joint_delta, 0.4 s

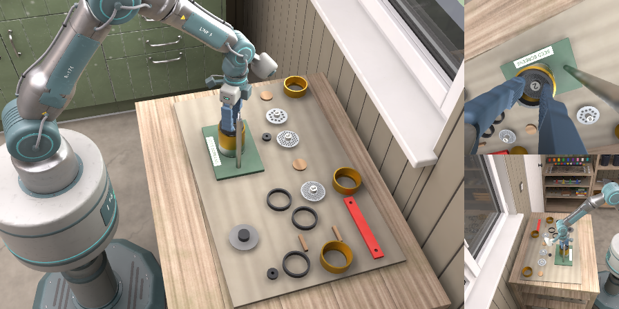R joints -21 34 101 -5 49 51, 540 177 134, -4 -9 -100, 44 89 -10, 31. Torso joints 200. Base. Camera 492 -837 1182, 3 64 -77, 100 -4 0

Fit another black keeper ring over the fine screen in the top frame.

R505507509514472487506 B500500500
